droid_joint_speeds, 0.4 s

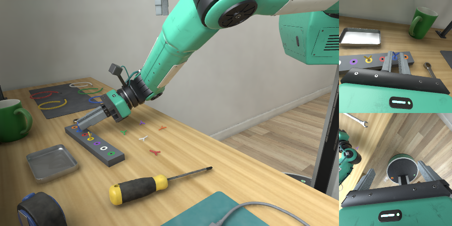R joints 108 13 -87 84 -73 98 -107, 577 26 309, 0 0 -100, 0 -100 0, 110. L joints 91 39 -126 94 15 -77 -56, 742 364 35, 77 53 -37, 57 -82 1, 17. Torso joints 579. Camera 417 891 286, 16 -91 -37, -99 -16 -4

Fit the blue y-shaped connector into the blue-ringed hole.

[-0.03, 0.01, -0.02, 0.04, -0.03, -0.04, 0.02, 0.00, -0.19, 0.04, 0.19, -0.05, -0.12, -0.02, -0.08, 0.88, 0.027]
